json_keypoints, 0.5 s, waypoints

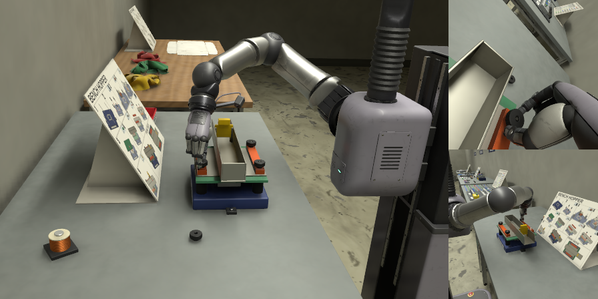R 435 -46 111, 1 -1 -100, 27 96 -1, 11, tips 14 23 104, 13 56 105, 5 37 53, -8 35 48. Base. Camera 480 878 522, -10 -92 -38, -100 9 4
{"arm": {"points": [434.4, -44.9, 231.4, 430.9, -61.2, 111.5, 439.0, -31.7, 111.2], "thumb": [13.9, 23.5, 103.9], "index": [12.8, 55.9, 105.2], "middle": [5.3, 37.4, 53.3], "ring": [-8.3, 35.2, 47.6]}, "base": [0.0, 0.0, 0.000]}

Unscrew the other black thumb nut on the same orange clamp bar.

{"arm": {"points": [432.7, -46.6, 231.4, 441.4, -51.6, 111.4, 424.5, -40.9, 111.4], "thumb": [14.0, 45.2, 96.0], "index": [16.3, 33.2, 96.2], "middle": [5.3, 37.4, 53.1], "ring": [-8.2, 35.1, 48.1]}, "base": [0.3, -0.1, -0.001]}
